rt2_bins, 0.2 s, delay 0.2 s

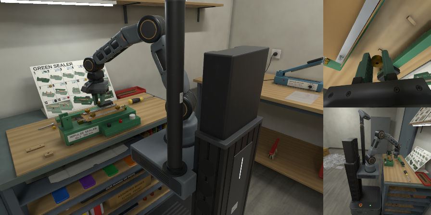R 442 186 114, 0 1 -100, 71 70 1, 22. Base. Camera -452 576 467, 68 -62 -39, -68 -74 -2

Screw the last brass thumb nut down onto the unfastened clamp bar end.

0 112 118 133 128 129 194 223 128 128 128
